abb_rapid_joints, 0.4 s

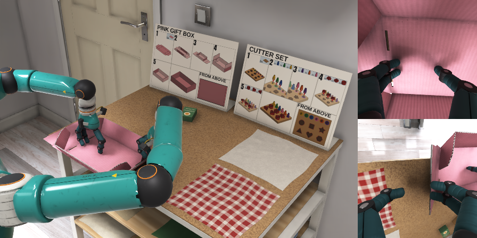R joints 111 84 -70 97 114 -83 -52, 533 -257 101, 0 29 -96, 0 96 29, 46, tips 0 -32 129, 12 31 130, -12 31 131. L joints 113 47 -73 92 -89 91 -19, 533 61 18, 0 1 -100, 1 -100 -1, 69, tips 0 44 144, 12 -43 145, -12 -43 145. Torso joints 344. Base. Camera -197 -973 897, 65 55 -53, 64 -76 0
T_ROB_R: MoveAbsJ [111.1,84.5,-70.2,96.7,114.0,-83.1,-51.6], vmax, fine, tool0;
T_ROB_R: g_MoveTo 46.3;
T_ROB_R: Set_thumb [0.0,-32.2,129.2];
T_ROB_R: Set_index [11.5,31.5,130.5];
T_ROB_R: Set_middle [-11.5,30.9,130.9];
T_ROB_L: MoveAbsJ [113.4,47.1,-72.8,92.2,-89.3,91.1,-19.3], vmax, fine, tool0;
T_ROB_L: g_MoveTo 69.4;
T_ROB_L: Set_thumb [0.0,43.5,144.1];
T_ROB_L: Set_index [11.5,-42.9,145.4];
T_ROB_L: Set_middle [-11.5,-42.9,145.4];
Set_torso [344.0];
Set_base [0.0,0.0,0.0];

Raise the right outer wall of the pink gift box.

T_ROB_R: MoveAbsJ [109.0,86.4,-69.7,93.2,114.3,-84.1,-57.2], vmax, fine, tool0;
T_ROB_R: g_MoveTo 46.0;
T_ROB_R: Set_thumb [0.0,-31.9,129.8];
T_ROB_R: Set_index [11.5,31.3,131.2];
T_ROB_R: Set_middle [-11.5,30.7,130.9];
T_ROB_L: MoveAbsJ [112.3,46.9,-73.3,92.0,-90.0,89.9,-19.6], vmax, fine, tool0;
T_ROB_L: g_MoveTo 72.1;
T_ROB_L: Set_thumb [0.0,47.1,144.9];
T_ROB_L: Set_index [11.5,-42.6,145.7];
T_ROB_L: Set_middle [-11.5,-41.1,147.0];
Set_base [0.1,0.0,0.0];
